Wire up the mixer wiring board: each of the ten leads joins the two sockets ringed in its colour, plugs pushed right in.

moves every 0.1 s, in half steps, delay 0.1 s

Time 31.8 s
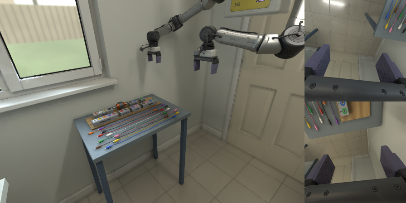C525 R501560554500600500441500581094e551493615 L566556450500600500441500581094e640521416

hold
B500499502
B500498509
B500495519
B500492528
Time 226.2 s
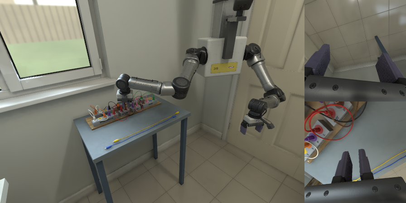C525 R453612467495599511600505500017e536576455 L646655446500600500401500485094e710620496

R514492425436530503500
R508496428435532507500
R502498432437532509500
R499502438439534513500
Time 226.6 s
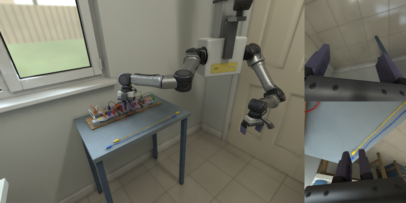C525 R454610452489594466597503475017e539565451 L646655446500600500401500485094e710620496

R497506442442538517500
R492512447446542522500
R490516449452546526500
R490526455460552527500
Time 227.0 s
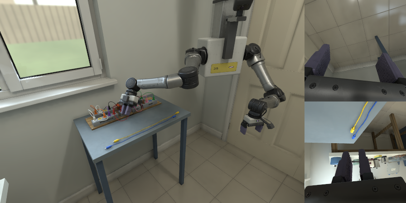C525 R453613441462571441585501447017e548563448 L646655446500600500401500485094e710620496

R489538459468554525500
R489556463478552520500
R489566463489546513500
R489562467496530506500
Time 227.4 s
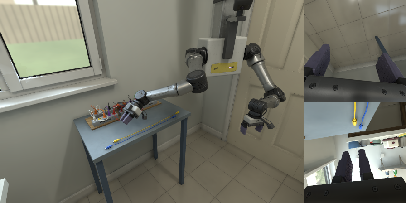C525 R451623433432554449560500420017e558570447 L646655446500600500401500485094e710620496

R490548473
R491528487
R496510496
hold
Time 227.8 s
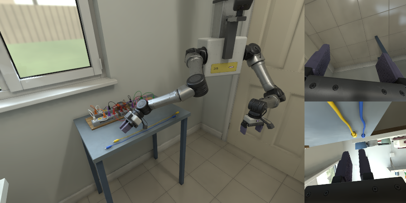C525 R449630429429553453555500417017e557574448 L646655446500600500401500485094e710620496

hold
hold
R485512487500498500496
R470524477500494500500
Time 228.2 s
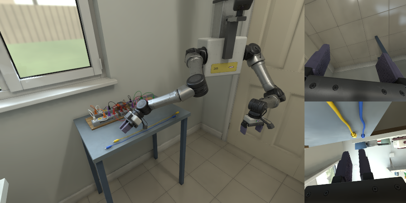C525 R449630428430553452556500417017e556574448 L646655446500600500401500485094e710620496

R464530475500494500500
R470532479500494500500
R483530487
R494526496
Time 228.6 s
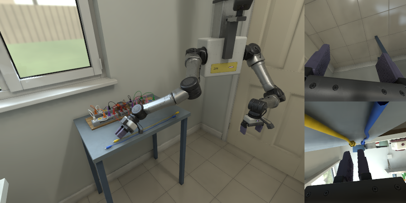C525 R442637424432553450559500419013e549579451 L646655446500600500401500485094e710620496

R500518498
R500512498
hold
hold
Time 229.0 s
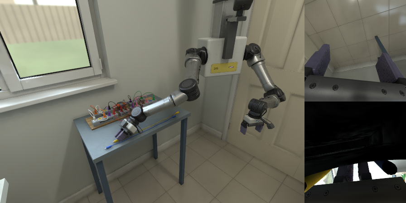C525 R442640423432553450559500419013e548581452 L646655446500600500401500485094e710620496

R500500500500500500487
hold
hold
hold
hold
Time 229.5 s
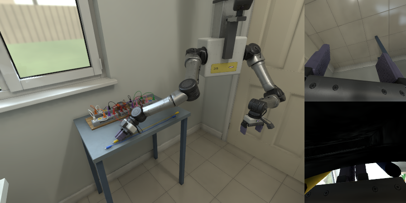C525 R442640423432553450559500419005e548582452 L646655446500600500401500485094e710620496

hold
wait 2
R503476506
R505450514502500500500
R500424528504498496500
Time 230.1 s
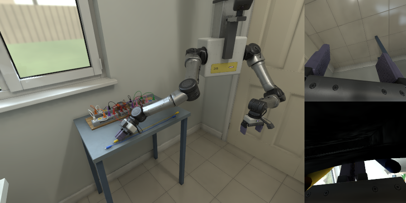C525 R443636424432553450559500419005e549578451 L646655446500600500401500485094e710620496

R490412541509496489500
R482412551518490475500
R477424554529480464500
R477440554540470459500
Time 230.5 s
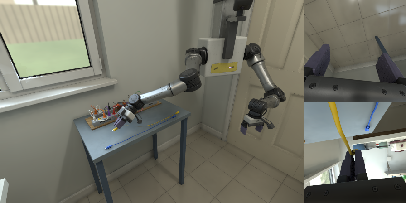C525 R441619432441565452564500423005e541556449 L646655446500600500401500485094e710620496

R480454550544464460500
R482466547545458464500
R482474547545452468500
R482482545544448476500
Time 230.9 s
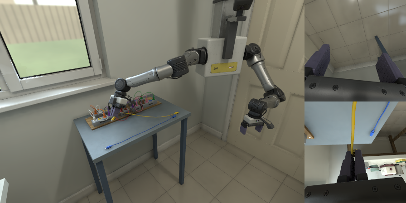C525 R437610443474590465583502444005e525547456 L646655446500600500401500485094e710620496

R480486544544446482500
R478492542543444488500
R475494540543444492500
R471498538541442495500
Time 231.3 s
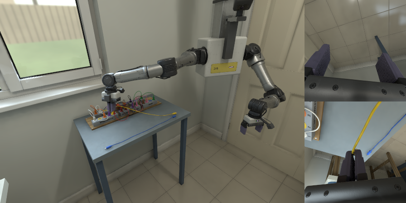C525 R432608452495599490598503481005e514552463 L646655446500600500401500485094e710620496

R467500535538440501500
R463504535536440505500
R463506531535438509500
R459508529533438513500
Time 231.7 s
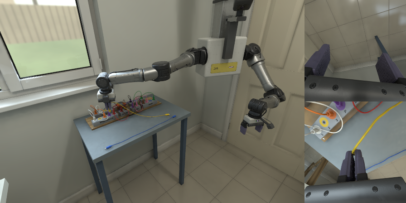C525 R425608459493598516597503525005e508559469 L646655446500600500401500485094e710620496

R458512525529436516500e504528498
R454516522525436518500e512526495
R452520520522436520500
R450530520520440522500
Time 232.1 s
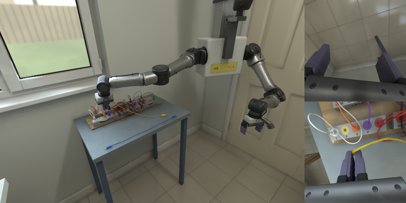C525 R416611464471592527575504566005e509565468 L646655446500600500401500485094e710620496

R450540522516448521500
R462546521509466513500
R474544518
R487528509
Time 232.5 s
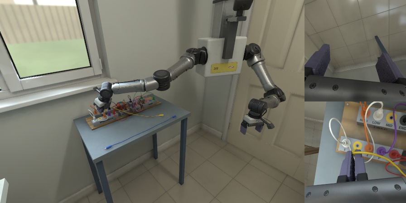C525 R407619469453585524550503587005e509573471 L646655446500600500401500485094e710620496

hold
hold
hold
hold
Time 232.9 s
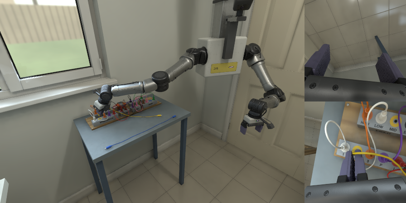C525 R406621469453585524550504586005e508573472 L646655446500600500401500485094e710620496

hold
R500508500
R500514500
R500516500
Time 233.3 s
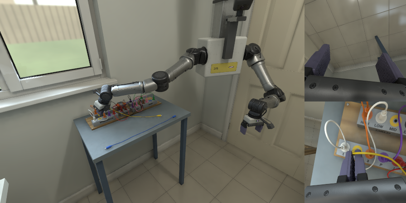C525 R406622469453585524550504586005e508574473 L646655446500600500401500485094e710620496

R500516500
R500516500
R502516500
R502516500
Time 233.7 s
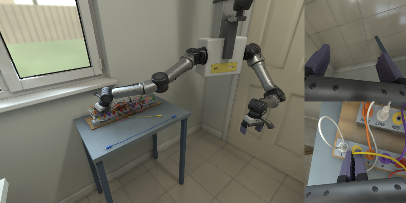C525 R406626469453585524550504586005e508576473 L646655446500600500401500485094e710620496

R504518498
R508524499
R510530497
R512528497
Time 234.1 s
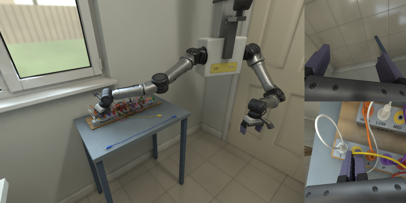C525 R406628469451584525550504586005e509578473 L646655446500600500401500485094e710620496

R512526497
R512528497
Re496498504
hold
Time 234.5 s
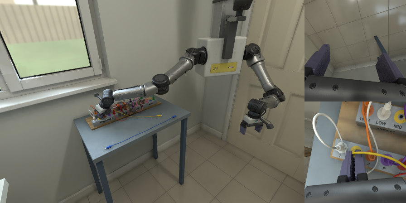C525 R406628469450583525551504586005e509578473 L645655446500600500401500485094e710620496

R512528497497498494500
hold
hold
R506514497498500496500
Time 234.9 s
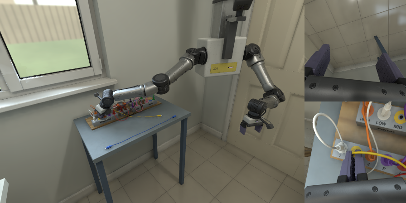C525 R406628469450583525550504586004e510578472 L645655446500600500401500485094e710620496

R500504498500500500513
R500500500
hold
hold
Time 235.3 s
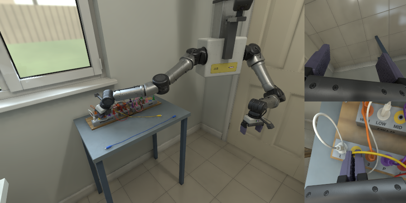C525 R406628469449582525550504586012e509578473 L647655446500600500401500485094e710620496

R500496498
R512482495
R531462491
R557448491498500498500
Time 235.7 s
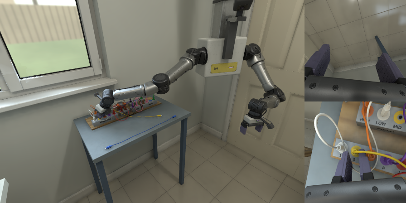C525 R408625469450583525550504586017e512576469 L646655446500600500401500485094e710620496

R581444497497498494500
R603452513492496481500e580440432
R616464528487492469500e571420444
R619478540481488458500e547412462
